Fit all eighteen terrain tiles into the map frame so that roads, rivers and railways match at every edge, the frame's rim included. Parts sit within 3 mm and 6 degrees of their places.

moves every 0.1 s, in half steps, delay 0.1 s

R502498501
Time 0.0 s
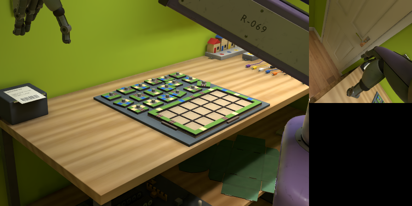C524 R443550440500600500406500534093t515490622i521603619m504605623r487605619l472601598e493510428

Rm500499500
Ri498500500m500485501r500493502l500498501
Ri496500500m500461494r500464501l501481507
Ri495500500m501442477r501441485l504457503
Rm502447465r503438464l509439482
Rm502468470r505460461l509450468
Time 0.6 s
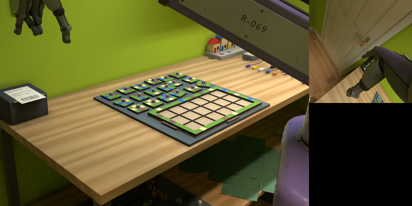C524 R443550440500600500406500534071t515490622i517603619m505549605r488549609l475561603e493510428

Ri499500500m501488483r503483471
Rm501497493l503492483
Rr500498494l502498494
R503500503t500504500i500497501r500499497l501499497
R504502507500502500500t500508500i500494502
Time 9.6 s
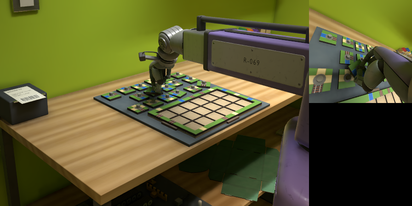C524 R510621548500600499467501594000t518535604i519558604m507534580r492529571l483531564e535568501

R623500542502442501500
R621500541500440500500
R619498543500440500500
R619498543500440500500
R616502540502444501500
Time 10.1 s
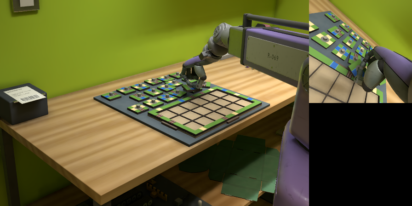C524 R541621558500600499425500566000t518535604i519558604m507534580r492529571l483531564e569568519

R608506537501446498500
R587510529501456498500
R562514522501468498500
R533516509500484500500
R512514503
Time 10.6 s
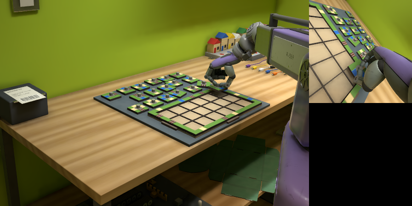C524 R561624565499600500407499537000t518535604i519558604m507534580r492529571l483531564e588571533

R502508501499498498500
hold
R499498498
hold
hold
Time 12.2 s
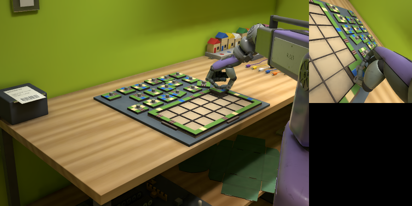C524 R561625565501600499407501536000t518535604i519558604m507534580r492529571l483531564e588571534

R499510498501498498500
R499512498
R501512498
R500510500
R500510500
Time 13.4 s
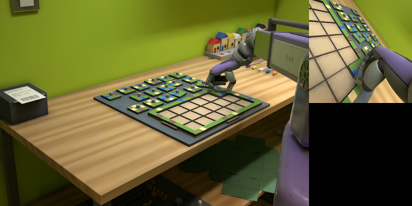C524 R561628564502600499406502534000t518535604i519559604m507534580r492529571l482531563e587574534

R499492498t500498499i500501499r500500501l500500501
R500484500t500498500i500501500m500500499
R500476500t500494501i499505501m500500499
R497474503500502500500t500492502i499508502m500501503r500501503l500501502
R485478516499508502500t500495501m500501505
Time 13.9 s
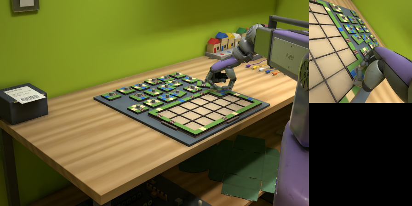C524 R561624565502600499406503534005t518529605i518564604m507534580r492529573l482531564e587571534

R471484537499516502500t499499500l500502504
R450490565502526501500t499501499m500501503r499501503l500501505
R435496587502536501500m500501503
R425498601502542501500r500501502l500500503
R421500606503544503500
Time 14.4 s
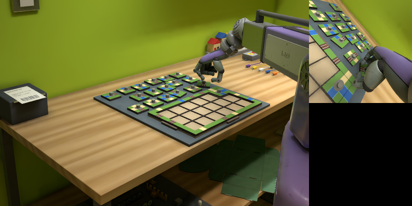C524 R548623582501600498417502556009t517528604i518568605m507536586r491531578l482532569e575569546

R420500606504544501500
R422504604504544501500
R427508595504542501500
R440510578504534501500
R458510552502524501500
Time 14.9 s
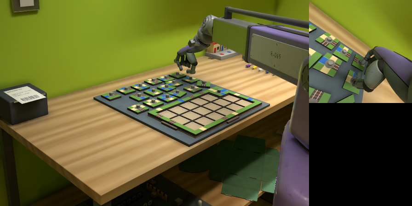C524 R530624607500600499442501581009t517528604i518568605m507536587r492531578l482532570e554571562

R477508529502514501500
hold
hold
R501498498
hold
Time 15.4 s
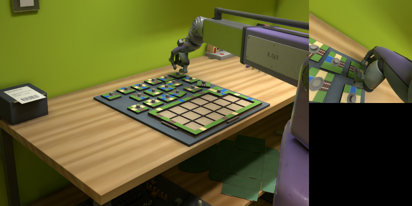C524 R527626611500600500447500585009t517528604i518568605m507536587r492531578l482532570e550573565

hold
R501508498t500504500i500496500
R502516499t500505500i500495499
R502518499i500495499
R501512498i501495499
R501508498i501495499
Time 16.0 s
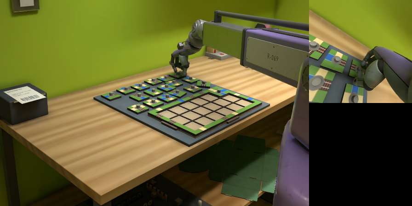C524 R527629611500600500447500585002t517532604i518562605m507536587r492531578l482532570e551576565

R501504498501500498500t501502500i501495499
R501502498t500503500i500495499
Rt500504500i499500500
Rt500500499i500499499
R501496498t500501499i500498499m500499497r500499497l501500499
R501490498m500498496r500499496l501499497
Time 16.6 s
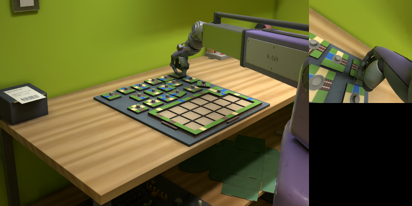C524 R527630611501600500447500585000t517534604i519559604m507536587r492531578l482532570e550576565

R501482498i500497499m500498496r500499496l501499496
R501472498t501502499i501497499m500499496r500499496
R502466494500504500500m500499496r500499496l501500497
R509464477502516501500t500502499r500499496
R517468455500534500500i500497498m500500497
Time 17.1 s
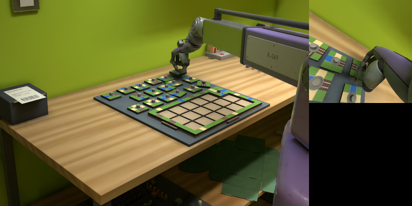C524 R527625611501600500448500585000t518535604i519558604m507534581r492530573l482531565e550572565

R530480423500558500500
R541492400500576500500
R550498385500588500500
R551498381500592500500
R552498378501596498500
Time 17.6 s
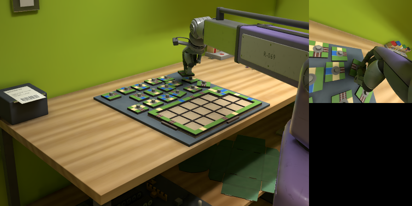C524 R537621589499600500505500600000t518535604i519558604m507534578r492529571l482531564e546568534

R551498380499594498500
R552502384499594498500
R549506389499588498500
R539510409499572498500
R527514435499552498500
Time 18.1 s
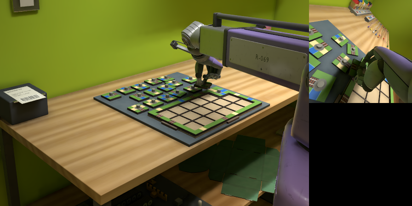C524 R549622560499600501574500568000t518535604i519558604m507534578r492529571l482531564e541569514

R514516465496528499500
R506514485496512499500
R503508497
hold
hold
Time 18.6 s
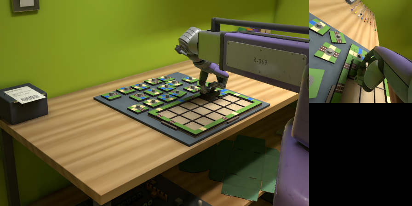C524 R552625554500600500585500553000t518535604i519558604m507534578r492529571l482531564e540571513

hold
R498502499500498500500
R499506498500496500500
R501510498500496500500
R501514498
R500514500
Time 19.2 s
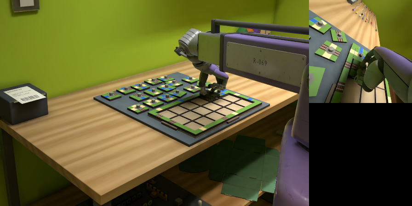C524 R552626553500600500584500555000t518535604i519558604m507534578r492529571l482531564e540572512

R500512500
R500506500
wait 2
R501500498t500500499i501498499
Rt500500501i500500501r500500499
R501498498t500499500i500501500r500500501
R500496500t500499500r499500500
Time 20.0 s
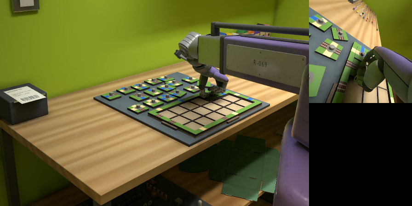C524 R552628553500600500584500555000t518535604i519559604m507534578r492530571l483531564e540574512

R500492500t500498500i500501500r500500499
R500486500i500501500r500500499
R500478500t500495500i499505501r501500500
R497474503t500493500i499508501m500501503r500501503l500500502
R483476516500506500500t500495500i499507501m500501505
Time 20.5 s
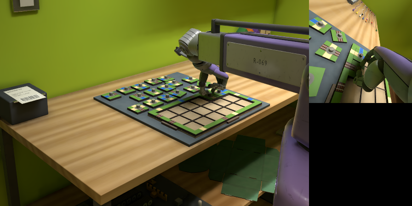C524 R551625554500600500584500555004t518530604i518564605m507534579r492530572l483531564e540571513

R468484532500512500500m500501506r499501503l499501504
R445492559500518500500m499501505r499501503l500501504
R425498578500524500500r499501503
R413500592500528500500m500501503
R411504593502530501500r500500501l500501502
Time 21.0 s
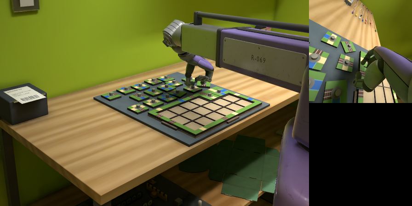C524 R539623567500600499591500542009t518528604i518568605m506536585r491531577l482532569e529570526

R419508587502526501500m500501501
R431510572500522500500
R455510547500514500500
R474508524502508501500
R491504508
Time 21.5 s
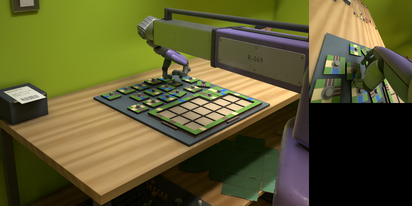C524 R522625585501600500597499524010t518527604i518568605m506536586r491531578l482533570e508572552

hold
R502498499499500502500
hold
hold
R501506498t499504500i500497500
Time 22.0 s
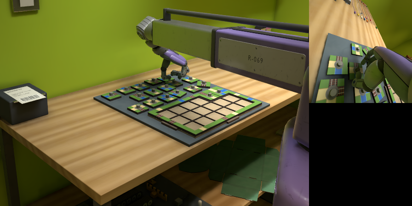C524 R522626586500600500597500523010t518527604i518568605m506536586r491531578l482533570e508573553

R501514498t499505500i500495500
R501516498i500495499
R501512498i500495499
R501508498i501495499
R501506498t501501499i501495499
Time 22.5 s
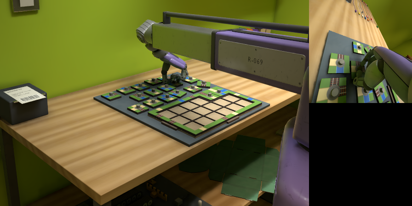C524 R522629586500600500597500523002t517532604i518562605m506536586r491531578l482533570e508575553

Rt501502499i501495499
Rt500504500i500495499
R501498498t500504500i500501500
R501496498t500501499i500499499m500499499r500500499
R501490498i500498498m500498496r500499496l501499498
R502482499t500501499i501496498l501499497
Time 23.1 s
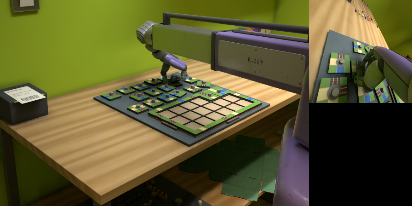C524 R522630585500600500597500523000t517535604i519559604m506536586r491531578l482533570e508576553

R502472499m500498496r500499496l501499496
R501466496500496500500m500499496r500499496l501500497
R503466488500484500500r500499496l501500497
R509470477500466500500m500500497r500499496
R513482462500444500500
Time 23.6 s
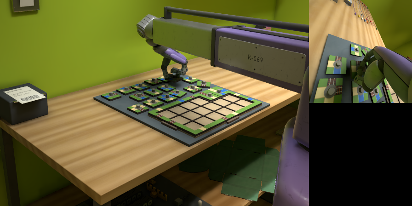C524 R522623585500600500596500528000t518535604i519558604m506534580r492530573l482532565e508571551

R517490449500426500500
R519496441500414500500
R522498438500408500500
R522498440501408502500
R522498440501410502500
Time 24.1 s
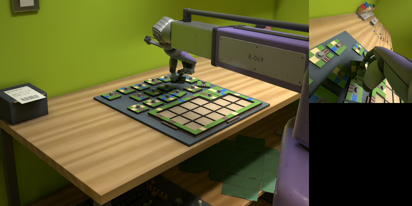C524 R526621573500600499560501580000t518535604i519558604m506534579r492529571l483531563e524568527

R522498438502408501500
R522498438500408500500
R522498440499408502500
R524498440499408502500
R523498442499408502500
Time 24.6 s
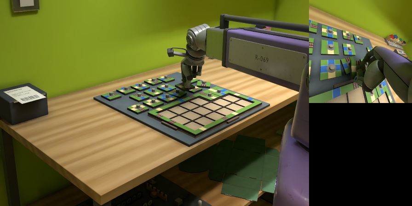C524 R532621556501600500477501597000t518535604i519558604m506534579r492529571l483531563e552568506

R521500442499406502500
R522500440499406504500
R519498441497408503500
R520498439498406501500
R519500441498406501500
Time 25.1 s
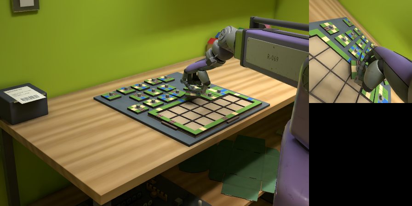C524 R537621541501600501414500551000t518535604i519558604m506534579r492529571l483531563e568568505

R521502442498410501500
R517506447496414501500
R515512456496432501500t501502498i500498499
R511516470496450501500
R507516483496472501500
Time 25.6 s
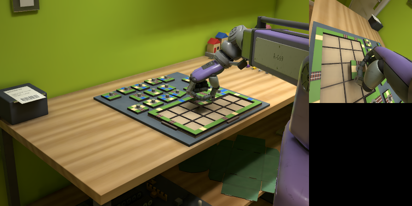C524 R541623528500600501401500483000t518535604i519558604m506534579r492529571l483531563e572570511

R502512494
R501506498498498499500
hold
hold
hold
R499500502500494500500
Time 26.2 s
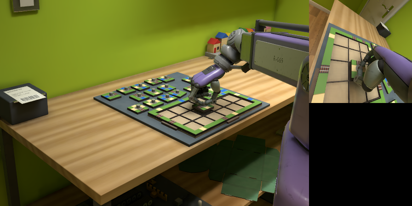C524 R542625526500600500403500475000t519536604i519559604m506534579r492529571l483531563e571571512

R499502502500490500500
R499504502
R500506500t499500499
R500510500
R501512498
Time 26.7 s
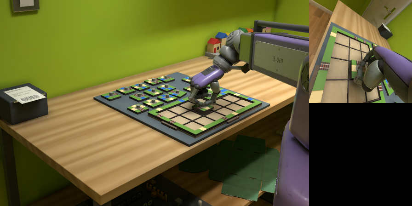C524 R541627527500600500404500471000t518535603i519559604m506534579r492529571l483531563e571573514

R501512498
R500510500
R500508500
hold
hold
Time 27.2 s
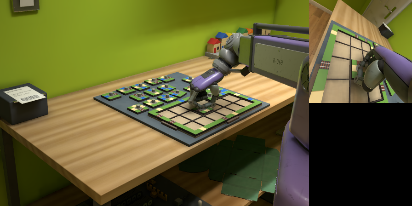C524 R541628527500600500404500471000t518535603i519558603m506534579r492529571l483531563e571574514

R501500498i500499500r500500499
R501498498i500500501r500500499
Rt500499500i500501500r499500500
R500498500r499500500
R500492500t500498500i500501500r500500499
R500484500t500498500i500501500r501500500
R500478500t500494501i499506501
R498474501500502500500t500494501i499508501m500501503r500501503l500500502
R487478511500510500500i499507501
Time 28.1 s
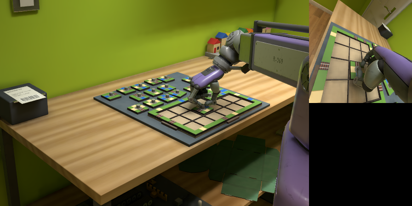C524 R541626527500600500404500471001t518532603i519561604m506534579r492530572l483531563e571572514

R470484525500520500500m500501503r499501503l500500502
R450494544500536500500m500501503r499501503l500501502
R433498560500548500500m500501503r500501503l500500504
R422502567502556501500m500501503l500500504
R419504570502558501500l500501504
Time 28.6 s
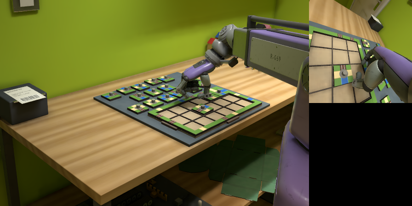C524 R530623537500600499400500498010t518527604i518568605m506536584r491531577l482532568e562569518

R427508564502554501500m500500502r500500501l500501502
R436510556502548501500m500500502
R456512537502532501500
R476510518502518501500l500500501
R492504506
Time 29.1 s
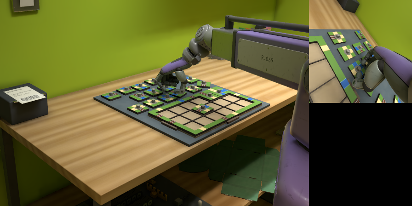C524 R516625550501600499406501534010t518527604i518568605m506536586r492531578l482532570e551571521

R498500501
hold
hold
R502508501502500501500t500504500i500497500
R502516501t500505500i500496500
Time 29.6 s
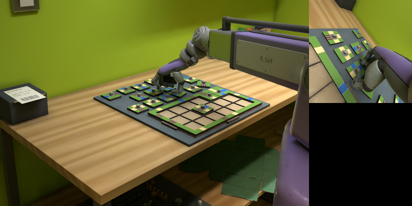C524 R515626551500600500407500537010t518527604i518568605m506536587r492531579l482532571e549572521

R502518501i500496500
R500514500i501496500
R501510498t500502500i501495500
R501506498i501495499
Rt499502500i500495499
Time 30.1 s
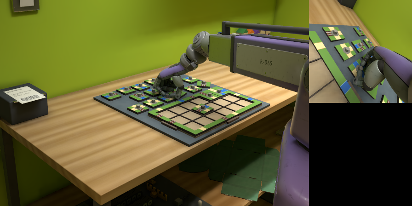C524 R515630551500600500407500537000t518533604i519560604m506536587r492531579l482532571e550575521

Rt499503500i500495499
Rt500503500i499500500
R501496498t500500499i500499499
R501490498t501501498i501498498m500499497r500499497l501500498
R500484500m500498496r500499496l501499497
R501474498i500497499m500498496l501499496
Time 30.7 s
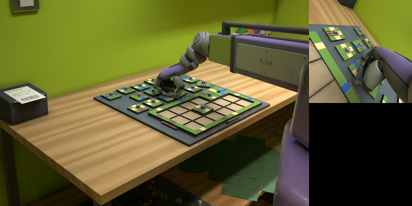C524 R515629551500600500407500537000t517534604i519559604m506536586r492531578l482532570e550575520

R506466495t500501500m500499496r500499496l501499497
R519466485m500499497r500499496l501500497
R536472469m500499497r500499496
R559486448m500500497
R572498438
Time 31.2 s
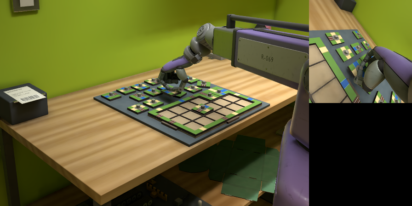C524 R518622548500600500407500537000t518535604i519558604m507534581r492530573l483531565e553569517

R567508442
R550516456498500499500
R528516475r500500498l501500500
R512512489
R502506499
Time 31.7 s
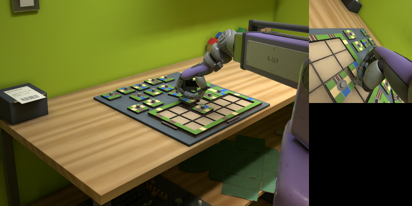C524 R532624536500600500407500537000t518535604i519558604m507534578r492530572l483531564e565570505

hold
R500500500
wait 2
R500502500500498500500
R500506500500494500500
R500510500
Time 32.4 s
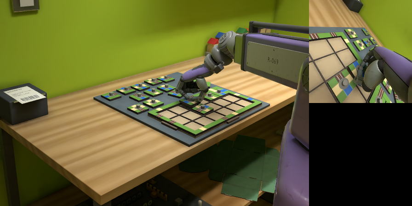C524 R533626536500600500407500536000t518535604i519558604m507534578r492530571l483531564e565571505

R500514500
R500514500
R500512500
hold
R501504498
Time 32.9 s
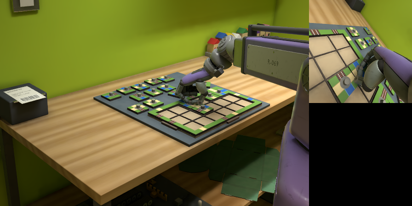C524 R532629536500600500406500535000t518535604i519558604m507534578r492530571l483531564e565574506

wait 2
R501500498i500499500r500500499
Ri500500501r500500499l500500499
R500498500t500499500i500501500r499500500l499500500
Rr499500500l500500501
R501492498t500498500i500501500r500500501l500500501
R501484498t500498500i500501500r501500500
R498476499t500494501i499505501
R494474500500502500500t500493501i499508501m500501503r500501503l500501502
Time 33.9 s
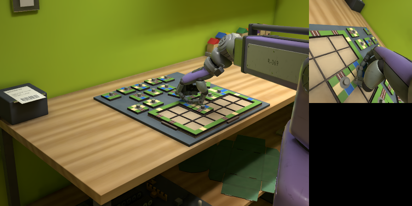C524 R533627536500600500406500535000t518533604i519560604m507534578r492530572l482531564e565572506

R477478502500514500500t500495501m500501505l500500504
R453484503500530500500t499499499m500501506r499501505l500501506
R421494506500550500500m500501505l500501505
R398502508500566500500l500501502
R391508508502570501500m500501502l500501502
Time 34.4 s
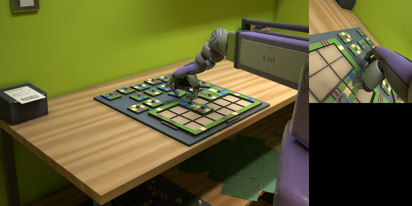C524 R524623537500600499415501552009t517527604i518568605m507535584r492531577l482531569e557569502

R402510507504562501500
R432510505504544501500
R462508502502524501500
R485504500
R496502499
